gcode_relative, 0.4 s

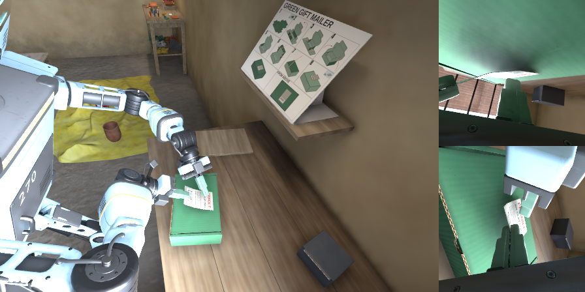R 513 -31 902, 80 10 -59, 60 -6 80, 0. L 585 -18 885, 30 -71 -64, 91 41 -2, 0. Base. Camera 517 -461 1553, 17 70 -69, 98 -18 6

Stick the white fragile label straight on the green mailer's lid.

T1 G91 G1 X-4.7 Y0.9 Z-18.2
T2 G91 G1 X-0.7 Y-2.7 Z-15.3
